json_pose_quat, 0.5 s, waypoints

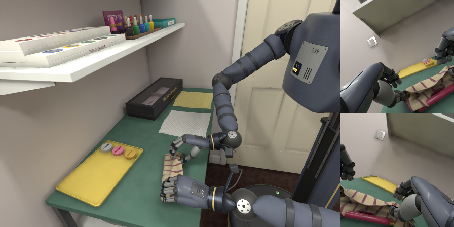R 558 98 519, 69 18 -70, 72 -18 67, 23, tips 15 25 125, 21 63 126, 4 63 125, -12 64 121, -28 70 109. L 571 246 521, 62 -34 -71, -73 7 -68, 17, tips 15 -29 124, 21 -62 125, 4 -60 126, -13 -62 121, -28 -60 109. Base. Camera 524 623 1021, 8 -86 -50, -100 -6 -6
{"right": {"position": [0.558, 0.098, 0.519], "rotation": [0.176, 0.687, 0.614, 0.346], "gripper": 0.023, "thumb": [0.015, 0.025, 0.125], "index": [0.021, 0.063, 0.126], "middle": [0.004, 0.063, 0.125], "ring": [-0.012, 0.064, 0.121], "little": [-0.028, 0.070, 0.109]}, "left": {"position": [0.571, 0.246, 0.521], "rotation": [0.145, -0.583, 0.716, -0.355], "gripper": 0.017, "thumb": [0.015, -0.029, 0.124], "index": [0.021, -0.062, 0.125], "middle": [0.004, -0.060, 0.126], "ring": [-0.013, -0.062, 0.121], "little": [-0.028, -0.060, 0.109]}, "base": [0.000, 0.000, 0.000]}

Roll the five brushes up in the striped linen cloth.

{"right": {"position": [0.553, 0.100, 0.515], "gripper": 0.005, "thumb": [0.015, 0.035, 0.125], "index": [0.021, 0.051, 0.126], "middle": [0.004, 0.054, 0.125], "ring": [-0.012, 0.054, 0.122], "little": [-0.028, 0.060, 0.109]}, "left": {"position": [0.567, 0.245, 0.516], "gripper": 0.000, "thumb": [0.015, -0.038, 0.124], "index": [0.021, -0.052, 0.125], "middle": [0.004, -0.048, 0.126], "ring": [-0.013, -0.053, 0.121], "little": [-0.028, -0.051, 0.109]}}
